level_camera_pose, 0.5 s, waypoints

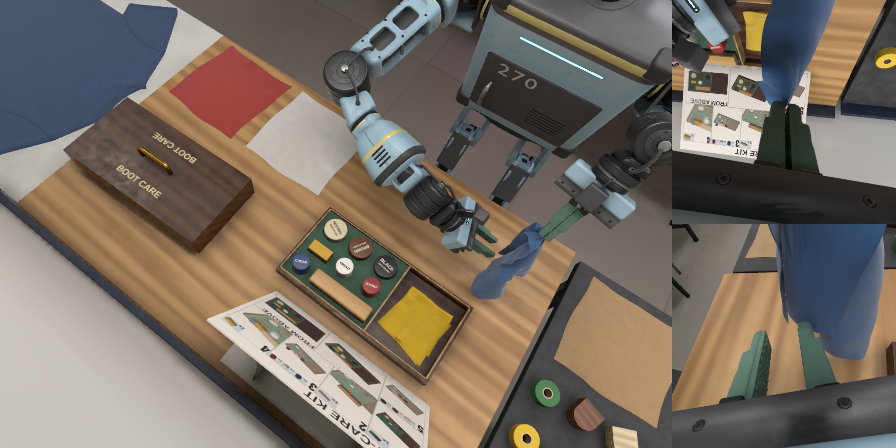R 395 855 348, 80 53 -27, -32 0 -95, 26. L 414 654 295, -43 81 -38, 66 0 -75, 2. Base. Camera 969, 5 91 42, 100 -6 0
R599714337580553473468500405026 L603663324457581462566500425002 B500500500

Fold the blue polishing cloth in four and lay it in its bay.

R604714335580553472467500406026 L603664324456581462566500425005
